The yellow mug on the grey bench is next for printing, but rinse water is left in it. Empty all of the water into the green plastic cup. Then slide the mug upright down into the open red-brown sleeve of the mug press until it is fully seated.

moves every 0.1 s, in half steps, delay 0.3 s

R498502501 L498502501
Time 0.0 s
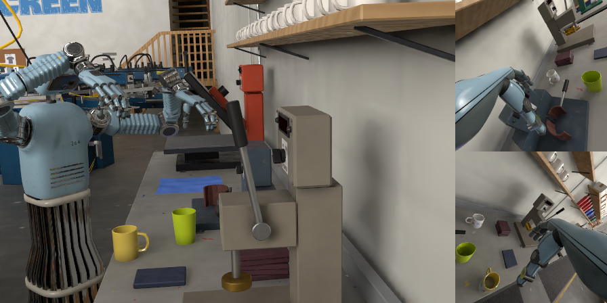C510 R403535654500600500575500433108t516523626i525655627m507655627r489656622l472656603e313522646 L465560743500600500425500567108t516477626i525345627m507345627r489344622l472344603e426569821

hold
Lr500512503l500503502
L500502500r499548501l502530515
Li501500500r500578477l507571508
Lr502572450l509585471
Lr502539454l504556448
Ll502519460
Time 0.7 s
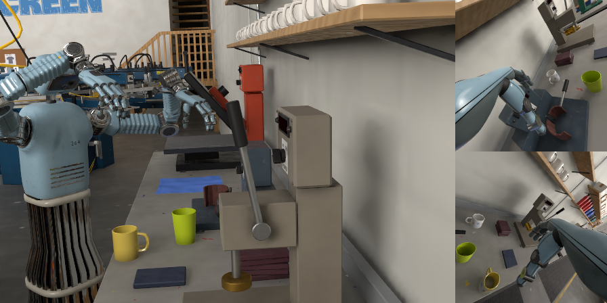C510 R403535655500600500575500433108t516523626i525655627m507655627r489656622l472656603e313522646 L465560743500600500425500567108t516477626i525345627m507345627r488380625l473366615e426569821

Lr501501496l500501481
R500502500 Lt500501499r500501497l501501493
Lt500500499l501500495
Lt500498500i500502500m500502500
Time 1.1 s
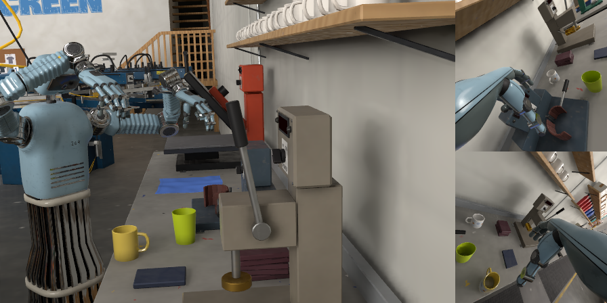C510 R403535655500600500575500433108t516523626i525655627m507655627r489656622l472656603e313522646 L465560743500600500425500567108t516477627i526345627m507345627r490436575l479439569e426569821

L485514479498510497500t500493502i500512500m500512500l501500499
L467530448494524494500t500490502i500512500r500500499
L454538427492532495500t500490500i500512500m500512500
L450542420491536493500t500487500i500512500m500512500
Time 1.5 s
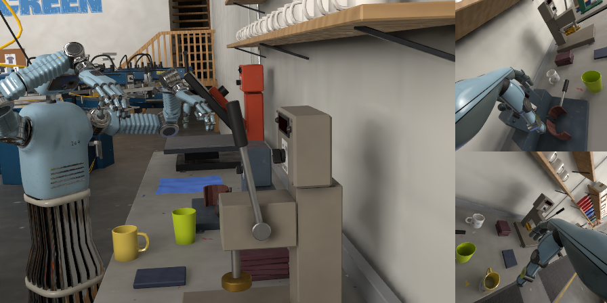C510 R403535655500600500575500433108t516523626i525655627m507655627r489656622l472656603e314522646 L464560742500600500426500567108t516475626i526347627m506346627r490437572l479439563e426569821

L448546417490540494500i500512500m500512500
L447548415488542496500i500512500m500512500
L447548411488542496500t500495499i500512500m500512500
L446548409488542496500t500495500i500512500m500512500
